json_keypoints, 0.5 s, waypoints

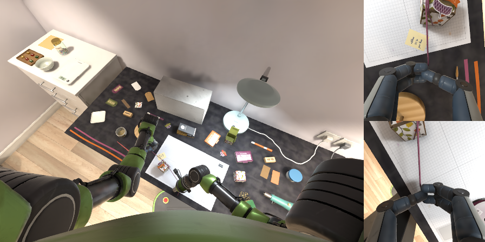R 219 6 45, 16 13 -98, 64 -77 0, 0, tips 0 -3 128, 12 2 131, -12 2 131. L 411 185 46, -15 -14 -98, -68 73 0, 0, tips 0 3 128, 12 -2 131, -12 -1 131. Base. Head 0 62. Camera 97 0 1015, 47 0 -88, 0 -100 0
{"right": {"points": [199.2, -10.2, 162.5, 212.1, 13.4, 45.1, 225.0, -1.9, 45.1], "thumb": [0.0, -2.7, 128.0], "index": [11.5, 2.1, 130.8], "middle": [-11.5, 2.1, 130.6]}, "left": {"points": [429.1, 202.0, 163.5, 404.2, 192.3, 46.1, 417.9, 177.7, 46.1], "thumb": [0.0, 3.5, 128.2], "index": [11.5, -2.0, 130.9], "middle": [-11.5, -1.4, 130.6]}, "base": [0.0, 0.0, 0.000], "head": [-0.001, 1.081]}

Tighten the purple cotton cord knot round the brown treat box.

{"right": {"points": [191.8, 4.8, 162.8, 204.4, 28.5, 45.4, 217.4, 13.3, 45.4], "thumb": [0.0, 4.8, 122.6], "index": [11.5, -6.0, 125.8], "middle": [-11.5, -5.9, 125.6]}, "left": {"points": [417.5, 209.1, 163.6, 392.7, 199.1, 46.2, 406.5, 184.6, 46.2], "thumb": [0.0, -4.3, 123.2], "index": [11.5, 5.6, 126.3], "middle": [-11.5, 5.6, 125.8]}, "base": [-0.1, -0.1, 0.000]}
